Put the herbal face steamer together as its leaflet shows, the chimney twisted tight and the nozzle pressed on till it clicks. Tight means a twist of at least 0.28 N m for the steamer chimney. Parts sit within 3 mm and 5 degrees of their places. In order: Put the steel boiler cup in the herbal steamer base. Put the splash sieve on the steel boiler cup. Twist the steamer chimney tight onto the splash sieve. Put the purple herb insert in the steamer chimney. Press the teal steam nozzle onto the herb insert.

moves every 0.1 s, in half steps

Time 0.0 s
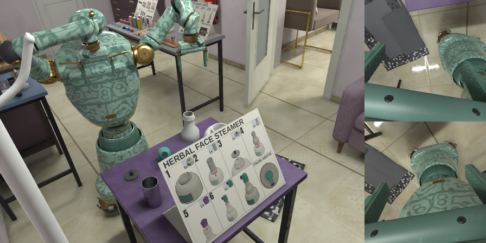C534 R400619526501600500403501475110e332575506 L502629556501600501403501474110e489570628

hold
B501500503
B503501511
R500500500 L500500500 B506502521
B510502532
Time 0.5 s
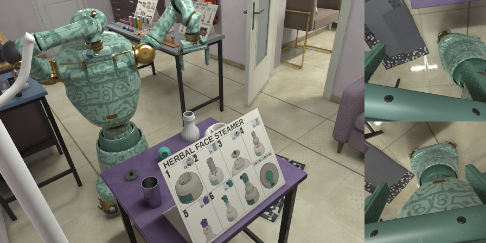C534 R405619526501600500404501470110e336575503 L505629561501600501405501470110e489570630

B513503542
L500498500 B515504552
B517504559
B520505566
B522506572
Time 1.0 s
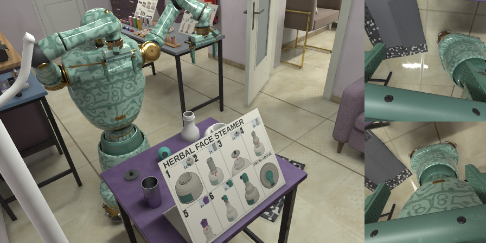C534 R427619527501600500413501450110e363575491 L517629582501600501413501450110e488570646

B522506575
B523507579
B523507579
B524507579
B523506576
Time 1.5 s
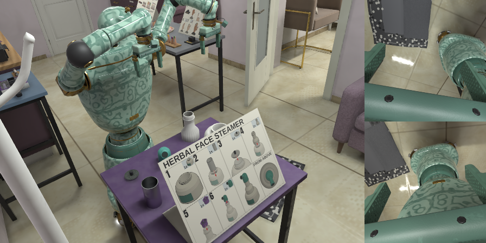C534 R457619536501600500432501427110e405575482 L527629615500600501432501427110e480570667

B522506573
B520506567
B518505561
B516504555
B513503544
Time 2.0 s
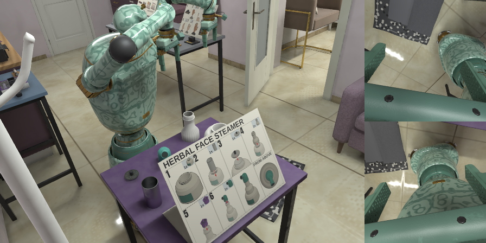C534 R477619549501600500450501413110e441575485 L527629642500600501450501413110e468570683

B510502534
B507502525
B505501514
hold
hold
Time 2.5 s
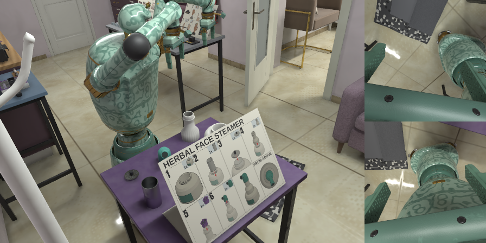C534 R482619553501600500456501410110e453575488 L526629649500600501456501410110e464570687

hold
hold
hold
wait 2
R498498501
hold
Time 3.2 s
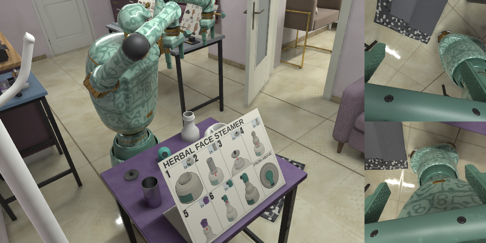C534 R482619553501600500456501410110e453575488 L526629649500600501456501410110e464570687

hold
R494506481500504500477
R491512458500508500500
R487518434500512500500
R484524416500514500500
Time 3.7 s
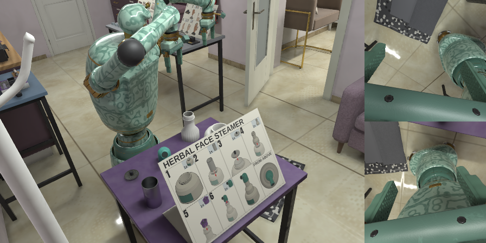C534 R480622542501600501450501414087e449577480 L526629649500600501456501410110e464570687

R480528406500516500500
R481528402498518501500
R480528400498520501500
R480528400498518501500
R480530400498518501500
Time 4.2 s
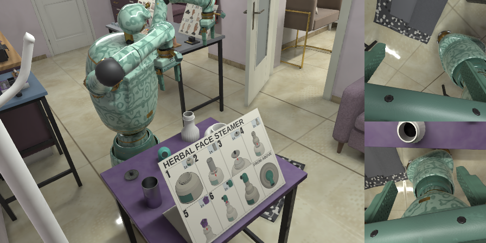C534 R475630515501600501436501423087e433585460 L526629649500600501456501410110e464570687

R480528400498518501500
R480528400498518501500
R481528402500518500500
R480528400498518501500
R479528398498520501500
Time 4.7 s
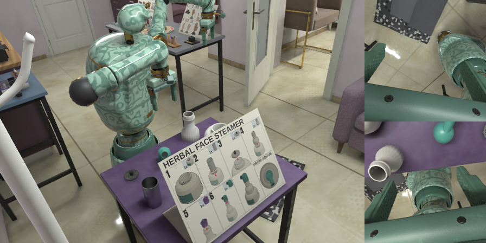C534 R469639488500600501424501435087e413594448 L526629649500600501456501410110e464570687

R482528399498520501500
R482528401498518501500
R482528401497518499500
R480528400497518499500
R479530398498518501500
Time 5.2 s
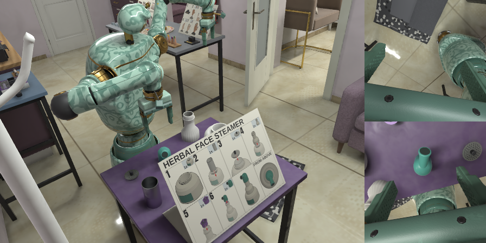C534 R464647462501600501414501449087e396603444 L526629649500600501456501410110e464570687

R482530399498518501500
R482528399498518501500
R482528399498518501500
R482530399498516501500
R482534401497516499500
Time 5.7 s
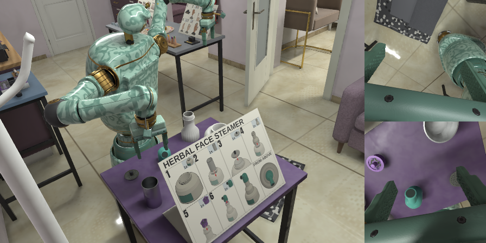C534 R459655435500600501407500464087e389610444 L526629649500600501456501410110e464570687

R483540407497518499500
R485544422497518499500
R490542450498514501500
R497534477498510501500
R501518493
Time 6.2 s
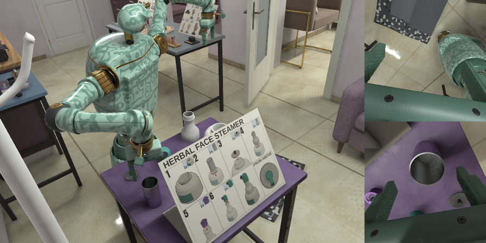C534 R456666421500600501403500476087e388613443 L526629649500600501456501410110e464570687

R500504500
hold
hold
R497516497499500498488
R494534496
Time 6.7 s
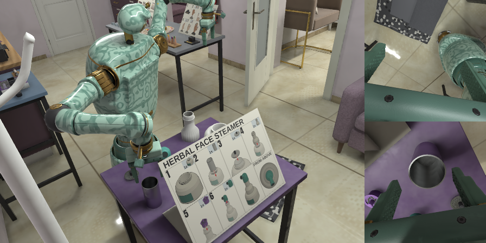C534 R456669420500600500403500476075e388614443 L526629649500600501456501410110e464570687

R495538498
R497532499
R498520501
R498508501
hold
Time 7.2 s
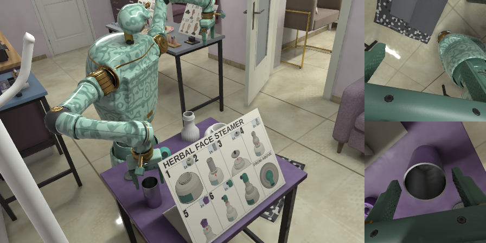C534 R455675420500600500403500476075e387616443 L526629649500600501456501410110e464570687

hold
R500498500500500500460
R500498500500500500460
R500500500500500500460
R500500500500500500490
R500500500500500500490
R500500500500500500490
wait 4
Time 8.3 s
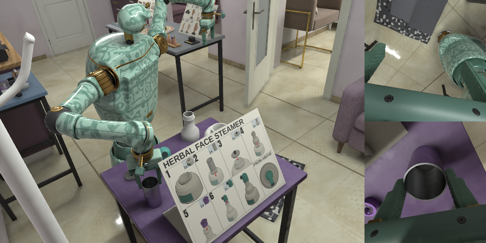C534 R456675420500600500403500476058e387616443 L526629649500600501456501410110e464570687

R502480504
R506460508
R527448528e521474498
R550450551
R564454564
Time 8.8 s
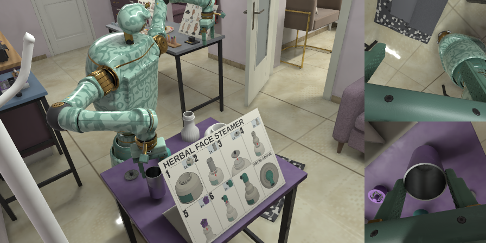C534 R461665426500600500403500476058e391612443 L526629649500600501456501410110e464570687

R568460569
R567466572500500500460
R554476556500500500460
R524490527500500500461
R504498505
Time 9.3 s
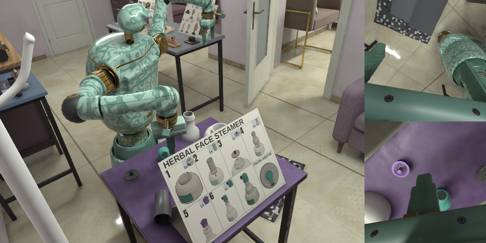C534 R476658441500600499403500476000e404607444 L526629649500600501456501410110e464570687

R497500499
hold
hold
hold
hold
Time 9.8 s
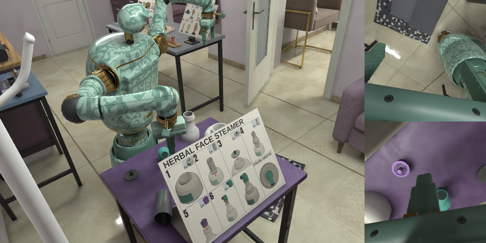C534 R476658441500600500403500476000e404607444 L526629649500600501456501410110e464570687

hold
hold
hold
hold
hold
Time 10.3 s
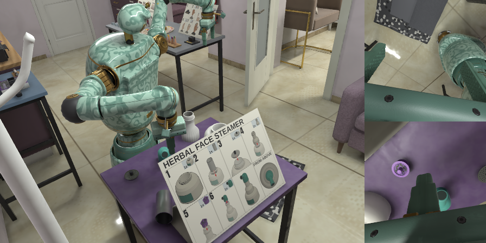C534 R476658441500600500403500476000e404607444 L526629649500600501456501410110e464570687

R492502501502518499540
R484508498503538497540
R472516496505558496540
R466520497507576495540
R465522495508586494537
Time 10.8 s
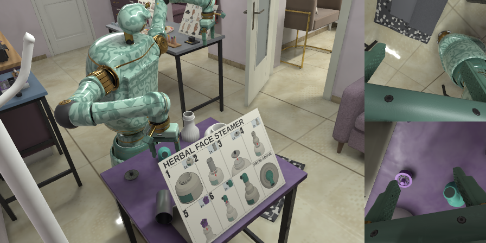C534 R470662440504600503403503526086e397611443 L526629649500600501456501410110e464570687

R466524492511590495500
R468524492514590496500
R472524490514590498500
R476524489515590500500
R479524487515590500500
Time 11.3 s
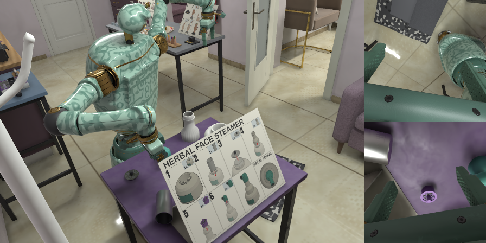C534 R462669437512599509456497590086e386617443 L526629649500600501456501410110e464570687

R483524485516590502500
R488522486519590503500
R491522484521590504500
R495524483521590504500
R498524479522588506500
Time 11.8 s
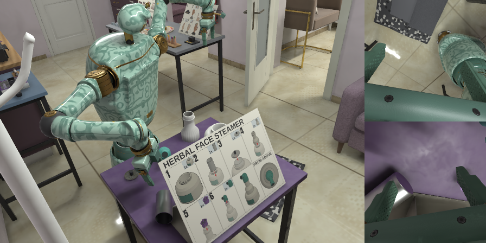C534 R460675432519597515538479590086e381620444 L526629649500600501456501410110e464570687

R501524478525588507500
R505524476525588509500e506500498
R510522476525586509500e508500499
R511520476525582509500e512502497
R511522476526576511500e516504498
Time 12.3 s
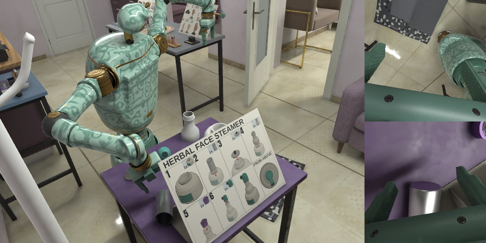C534 R462682426526594522591469528086e382621444 L526629649500600501456501410110e464570687

R511516480521560509500e514500496
R508510488513540505500e510502498
R504502494505520502500
hold
hold
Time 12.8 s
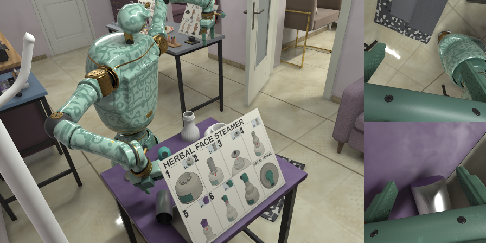C534 R463684424528593523596471502086e385622443 L526629649500600501456501410110e464570687

hold
R503506486500498500491
R505512472
R507516460
R507518454
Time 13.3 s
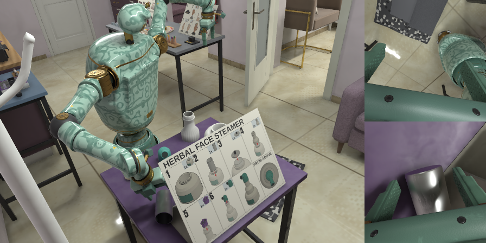C534 R465686417528593524596471503077e389622443 L526629649500600501456501410110e464570687

R507520454497498499500
R507520460
R507518471
R506516482
R503510492
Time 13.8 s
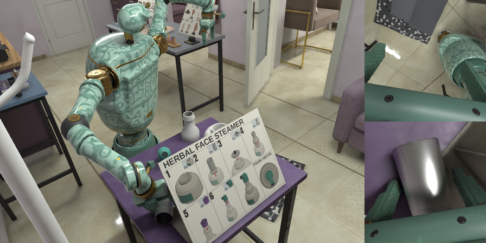C534 R467692409528593523595471504077e398625442 L526629649500600501456501410110e464570687

R501506497
R500500500500500500500
hold
hold
R500500500500500500460
R500500500500500500460
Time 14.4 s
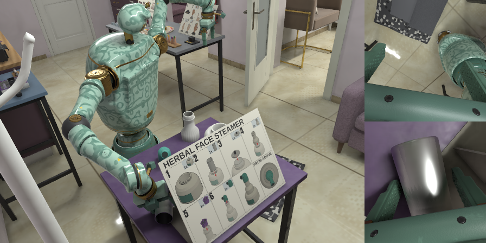C534 R467692408528593523596471504060e399625442 L526629649500600501456501410110e464570687

R498500501500500500460
R498498501500500500490
R498498501500500500490
R500498500500500500490
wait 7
R498498501
hold
hold
hold
R495484509497498499500
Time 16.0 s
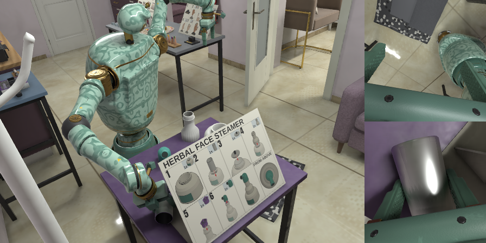C534 R467692408528593523596471504059e399625442 L526629649500600501456501410110e464570687

R491474515496494495500
R490472517489484483500
R494476516479472472500
R495478515475466465500
R495476515472464464500
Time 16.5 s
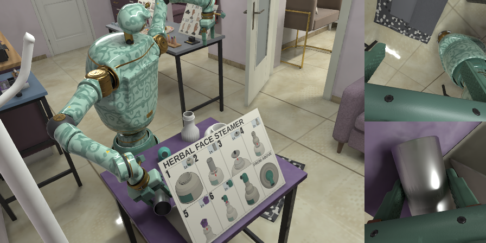C534 R465686412538591517588459522059e384623444 L526629649500600501456501410110e464570687

R494476518471462462500
R495476519471462462500
R494478522471462462500
R494480522470462460500
R494482522473462461500
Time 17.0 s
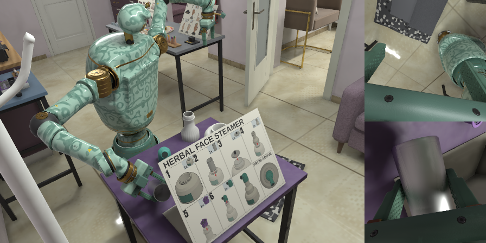C534 R464680418565575511551446566059e368623448 L526629649500600501456501410110e464570687

R495486524473462461500
R496490526471462462500
R494492526471462462500e479510511 Le498500501
R495496524470460460500
R496500521470462460500
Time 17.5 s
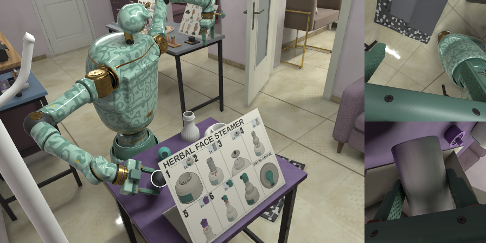C534 R463678424582553521505457590059e362624451 L526629649500600501456501410110e464570687

R495506519469462461500
R496508517469462463500
R498512512472462464500
R499516509473464466500
R500514506479474472500
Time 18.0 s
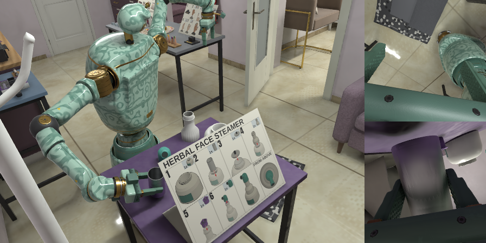C534 R462681428586532539463488592059e370625448 L526629649500600501456501410110e464570687

R500510504486484482500
R499504503492492490500
hold
hold
hold
R498502501
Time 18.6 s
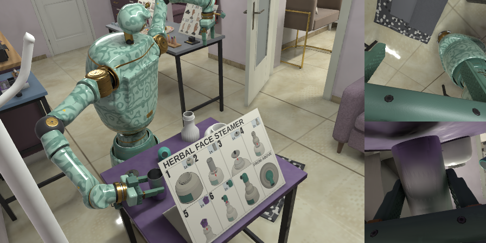C534 R462683429586527544455498589059e374626446 L526629649500600501456501410110e464570687

R498506501
R500510500
R500510500
R500508500
R498508501
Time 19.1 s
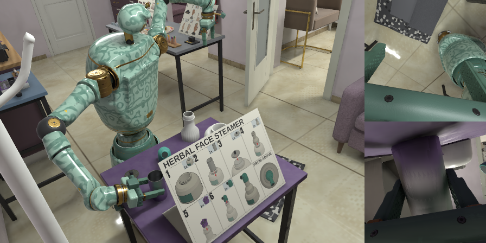C534 R462685429586527544455498589059e375626446 L526629649500600501456501410110e464570687

R498508501
R500498500
hold
hold
hold
hold
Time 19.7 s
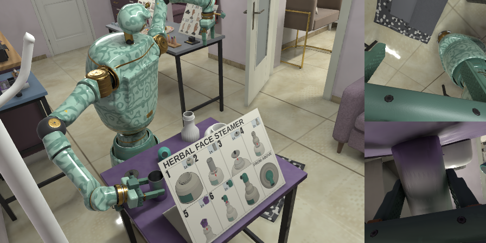C534 R462685429586527544455498589059e375626446 L526629649500600501456501410110e464570687

hold
R498500501500500500528
hold
hold
hold
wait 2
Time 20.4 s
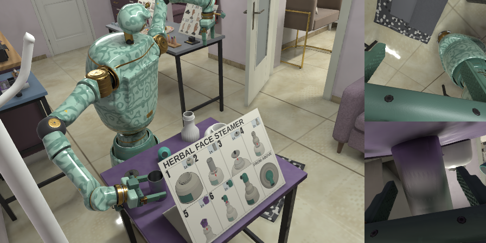C534 R462685429586527544455498589087e375626446 L526629649500600501456501410110e464570687

R498494501495498509500
R499490503491498519500
R502486504485498530500
R501482502479500537500
R498478501477500542500
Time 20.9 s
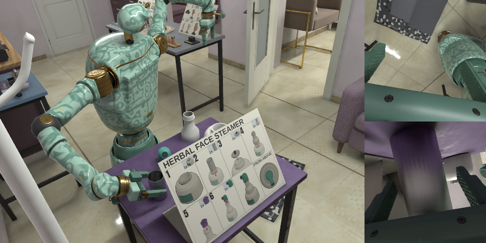C534 R462683429577549540455498589087e369625448 L526629649500600501456501410110e464570687

R497478499475500545500
R497478497474498548500
R497478497476498547500
R495476498476500547500
R494474496474500548500
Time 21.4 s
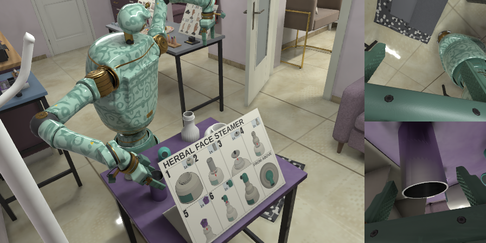C534 R461676429549583526455499589087e371622447 L526629649500600501456501410110e464570687

R494474496474500548500
R495472498476500547500
R493472499478500546500
R493472499479500543500
R496480500483500533500
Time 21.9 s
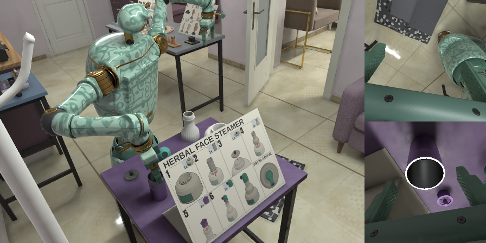C534 R460669427511599505455501590087e384617444 L526629649500600501456501410110e464570687

R496488502489498524500
R496494502
hold
R498500501501500502500
hold
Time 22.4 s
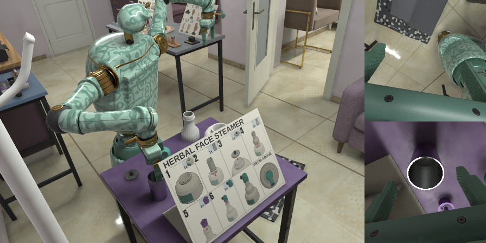C534 R459667427500600500455500589087e389615443 L526629649500600501456501410110e464570687

hold
hold
hold
R501514502500500500489
R502530504
R501536502
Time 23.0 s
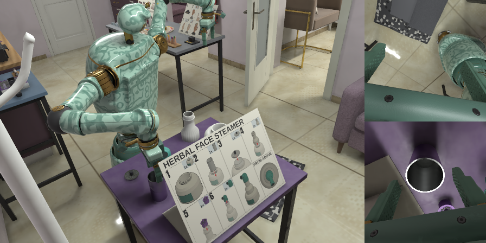C534 R460670428500600500455500589076e390616443 L526629649500600501456501410110e464570687

R500530500
R500518500
hold
hold
R498500501500500500460
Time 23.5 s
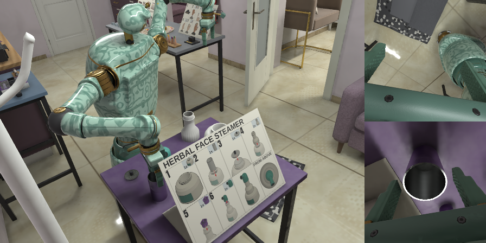C534 R460675428500600500455500589076e390617443 L526629649500600501456501410110e464570687

R498500501500500500460
R498500501500500500460
R500500500500500500490
R500500500500500500490
R500500500500500500490
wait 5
R500482500
R502460504
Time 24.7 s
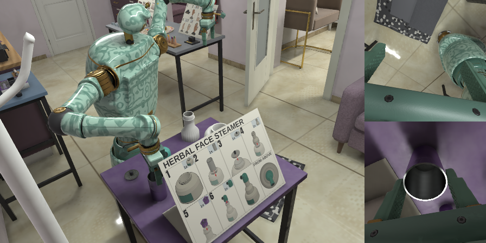C534 R460674428500600500455500589059e390617443 L526629649500600501456501410110e464570687

R510436513
R523420525
R540424539
R553440554
R561456563
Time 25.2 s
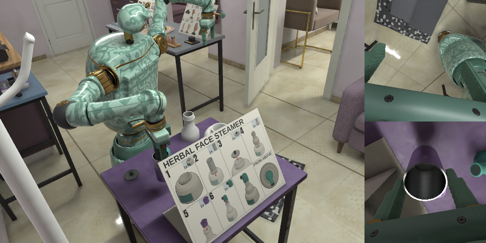C534 R468656436500600500455500589059e397611443 L526629649500600501456501410110e464570687

R566468570
R569474571
R569478571
R569480571
R569478571
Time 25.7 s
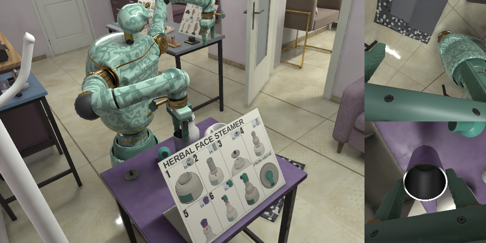C534 R487649455500600500455500589059e417605446 L526629649500600501456501410110e464570687

R569478571
R569478571
R569478571
R571478570
R571480570
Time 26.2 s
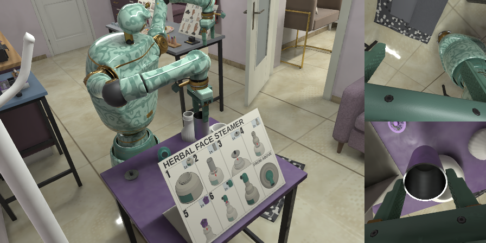C534 R506643474499600500455500589059e438601456 L526629649500600501456501410110e464570687

R569484571
R565492568
R560502560
R540516539
R518526516
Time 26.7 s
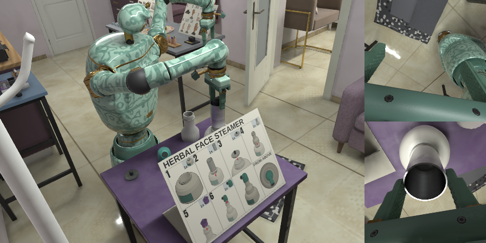C534 R523643491499600500455500589059e455600470 L526629649500600501456501410110e464570687

R503518501
hold
hold
hold
R500506500
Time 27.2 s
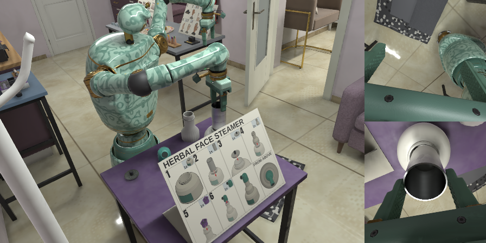C534 R523645491500600500455500589059e455601470 L526629649500600501456501410110e464570687

R502516499
R500522500
R500526500
R498540501
R498552501
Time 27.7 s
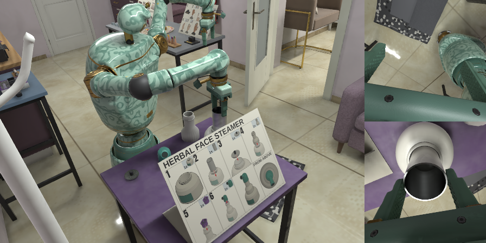C534 R524653491500600500455500589059e455606469 L526629649500600501456501410110e464570687

R498560501500500500500
R498560501
R498552501
R498540501
R498528501
